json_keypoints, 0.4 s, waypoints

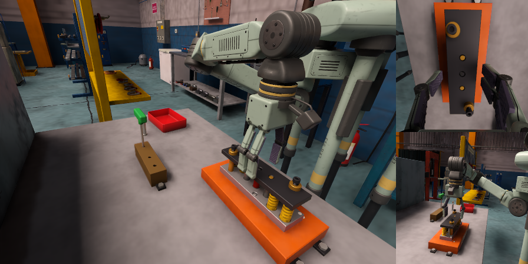R 387 378 122, 0 0 -100, 81 59 0, 72. Base. Camera 497 738 364, 8 -89 -45, -99 -10 3
{"arm": {"points": [387.9, 378.0, 241.9, 350.3, 351.2, 122.0, 424.4, 405.3, 121.8]}, "base": [0.0, 0.0, 0.000]}

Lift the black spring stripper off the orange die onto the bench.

{"arm": {"points": [386.9, 378.1, 228.2, 349.7, 351.8, 108.0, 424.2, 405.5, 108.3]}}
